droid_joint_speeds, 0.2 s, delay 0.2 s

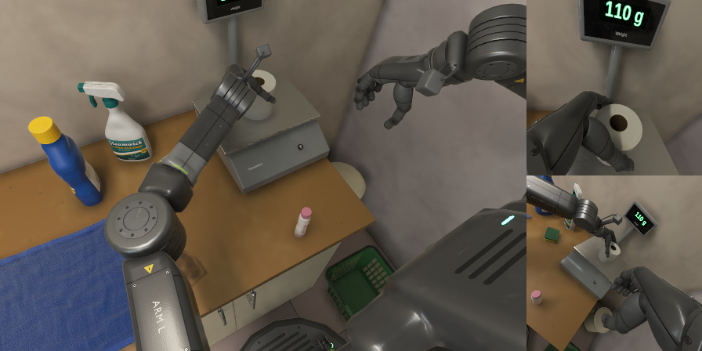R joints 126 71 -79 125 -85 91 -133, 374 -267 311, 0 0 -100, 99 15 0, 50, tips 15 15 124, 21 79 125, 4 80 125, -12 80 122, -28 82 109. L joints 92 -3 -85 53 56 -42 94, 676 -183 177, 14 -70 -70, -98 -17 -2, 96, tips 15 16 121, 21 -106 124, 4 -110 123, -13 -111 120, -28 -108 100. Torso joints 259. Camera 112 154 738, 46 -31 -83, -50 -86 5

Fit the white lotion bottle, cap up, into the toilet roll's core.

[-0.29, -0.09, -0.05, 0.27, 0.00, -0.49, -0.32, 0.48, 0.000, 0.000, 0.000, 0.000, 0.000, 0.000, 0.000, 0.000, 0.000, 0.000, 0.000, 0.000, 0.000, 0.000, 0.000, 0.25, -0.01, -0.01, -0.04, 0.29, -0.11, -0.10, 0.00, 0.000, 0.000, 0.000, 0.000, 0.000, 0.000, 0.000, 0.000, 0.000, 0.000, 0.000, 0.000, 0.000, 0.000, 0.000, 0.005]
